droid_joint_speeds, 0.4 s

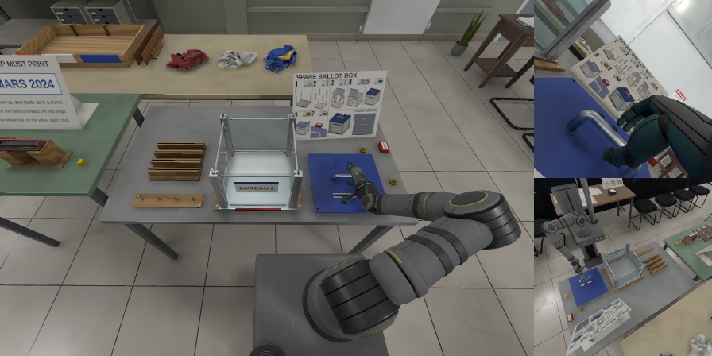R joints 67 71 33 107 -44 -40 -20, 528 -176 69, 50 0 -87, 87 0 50, 36, tips 12 15 104, 18 64 106, 3 63 105. Torso joints 580. Base. Head 0 56. Camera 11 158 820, 56 0 -83, 0 -100 0

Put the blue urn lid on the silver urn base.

[-0.06, 0.10, -0.02, -0.12, 0.01, -0.01, 0.00, 0.55, 0.000, 0.000, 0.000, 0.000, 0.000, 0.000, 0.000, 0.000, 0.000, 0.000, 0.000, 0.000, 0.000, 0.00, 0.00]
